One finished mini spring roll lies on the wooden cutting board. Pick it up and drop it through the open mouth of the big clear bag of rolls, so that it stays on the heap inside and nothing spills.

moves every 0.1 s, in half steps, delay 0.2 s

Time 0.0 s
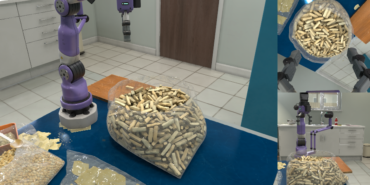C528 R489550426500600500491500600082

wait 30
R499508525500506500460
R497518555500510500460
R496526581500514500460
R495534597500516500500
R494540604502518499500
R495542606504520500460
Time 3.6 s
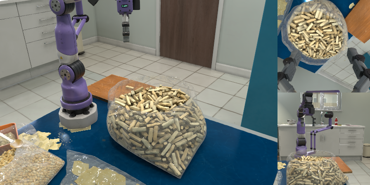C528 R489553437500600499498501600082

R497544605504520500473
R495548601504522500500
R494552599504522500500
R494554599502522499500
R495558597502524499500
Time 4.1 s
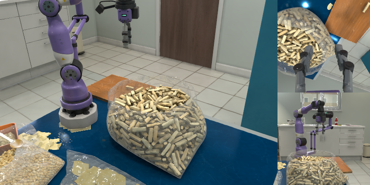C528 R487567468500600499519501598040

R496564594503524501500
R497572591502522499500
R497576587502520499500
R497582578502520499500
R496586572502518499500
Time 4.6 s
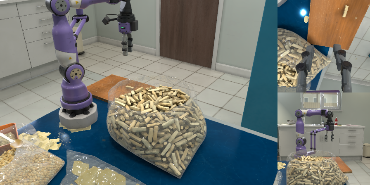C528 R486585494500600499539501592036

R498592562504516500500
R499598552504514500500
R498592537502510499500
R498582523502506499500
R499562512
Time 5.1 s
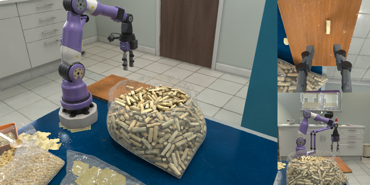C528 R485610511500600499553501585036

R500540504
R501520502
hold
hold
hold
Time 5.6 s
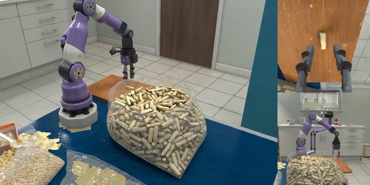C528 R485622513500600499555500584036

hold
hold
hold
hold
hold
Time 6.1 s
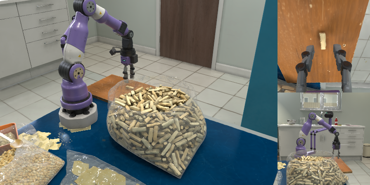C528 R485622513500600500555500584036

hold
hold
hold
hold
hold
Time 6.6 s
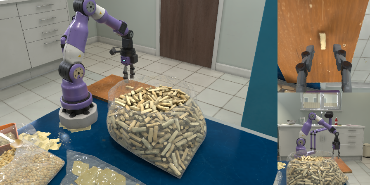C528 R485622513500600500555500584036

hold
hold
hold
hold
hold
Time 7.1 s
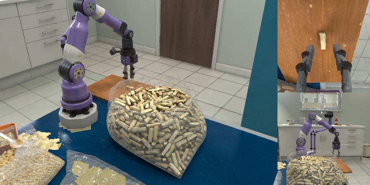C528 R485622513500600500555500584036

hold
hold
hold
hold
hold
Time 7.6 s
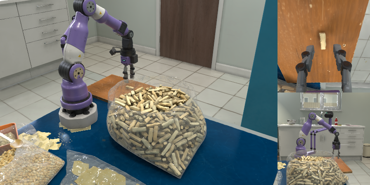C528 R485622513500600500555500584036

hold
hold
hold
hold
hold
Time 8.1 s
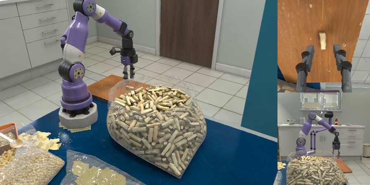C528 R485622513500600500555500584036

hold
hold
hold
hold
hold
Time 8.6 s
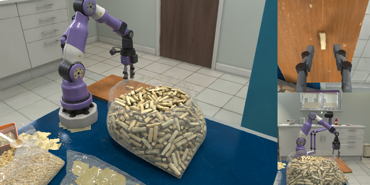C528 R485622513500600500555500584036

R501514497
R502530495
R500534496
R501530497500502500500
R502522499
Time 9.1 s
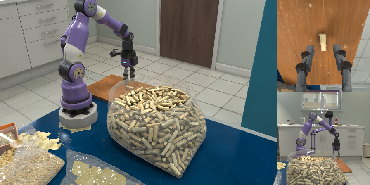C528 R485627512500600500555500584036

R500516500500500500478
R499510498
R500504500
hold
R500500500
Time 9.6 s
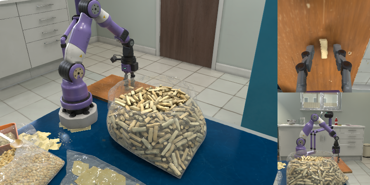C528 R485631512500600500555500584030

hold
hold
hold
hold
hold
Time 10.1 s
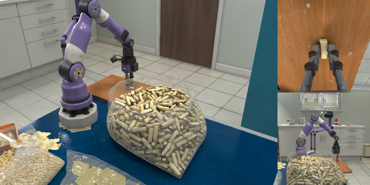C528 R485632512500600500555500583014

R500500500500500500497
hold
hold
hold
hold
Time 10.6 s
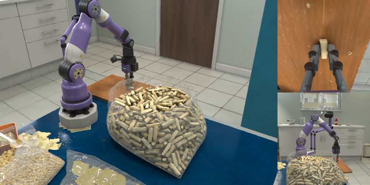C528 R485631512500600500555500583013

hold
R500480500
R499456498
R502432495
R504418489
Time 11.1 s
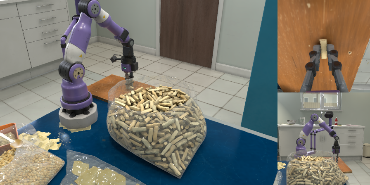C528 R485628512500600500555500583012

R503428487
R503448487
R501472493
hold
R500500500
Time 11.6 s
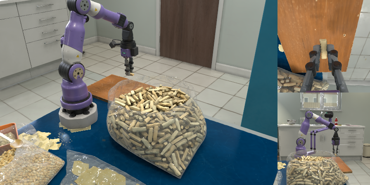C528 R486611510500600500555500584012

hold
hold
R502474490
R506446477
R511426456
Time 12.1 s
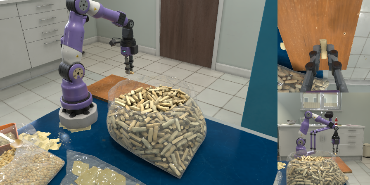C528 R486610509500600499555501584012

R519416435
R524422414
R526434400
R526450391
R527462385
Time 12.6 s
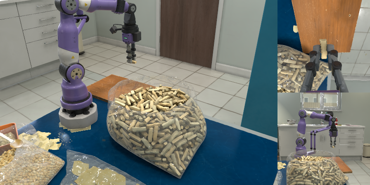C528 R490589492500600501555500583012

R528476383
R530486382
R532498381
R531508379
R530522382
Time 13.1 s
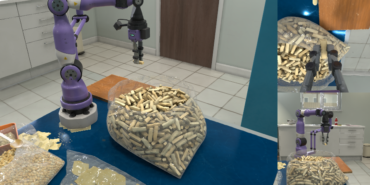C528 R498581463500600501555499583012

R528536387
R524546405
R519552426
R514546453
R508536476497500499528
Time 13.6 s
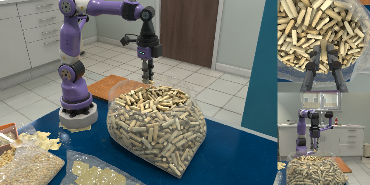C528 R505588433499600501555499583012

R504522489
R501510497
hold
R500500500
hold
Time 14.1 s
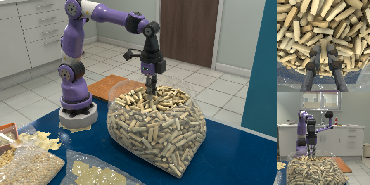C528 R507597426500600500555500583012

hold
hold
hold
hold
R498472501500500500540
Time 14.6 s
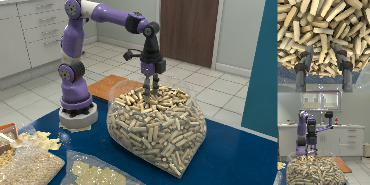C528 R507597426500600500555500583040

R496438502500500500540
R491412505500500500540
R485400505500500500540
R481414507500500500539
R482438509
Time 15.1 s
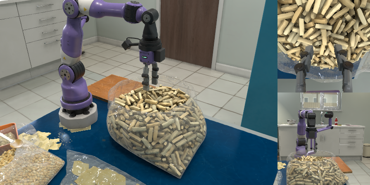C528 R506582426500600500555500583051

R487468506
hold
hold
R500500500
hold
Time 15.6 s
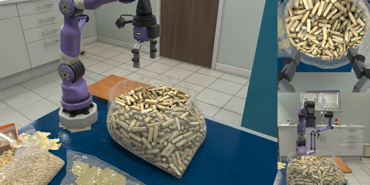C528 R502571428500600500555500583082

hold
hold
hold
hold
hold
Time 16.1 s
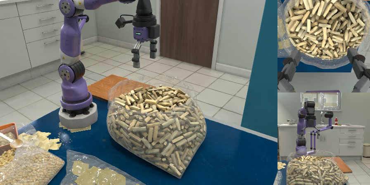C528 R502571428500600500555500583082

hold
hold
hold
hold
hold
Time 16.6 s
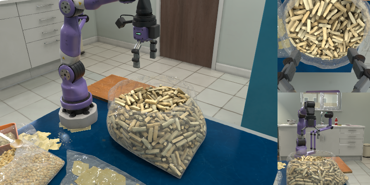C528 R502571428500600500555500583082

hold
hold
hold
hold
hold
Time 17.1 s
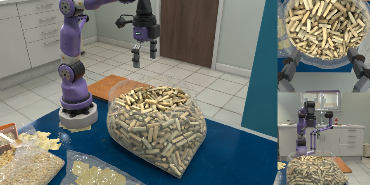C528 R502571428500600500555500583082

hold
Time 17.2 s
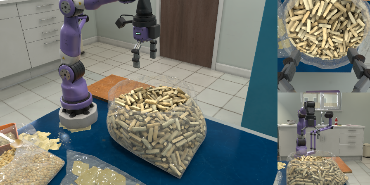C528 R502571428500600500555500583082

hold
hold
hold
hold
hold
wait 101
done
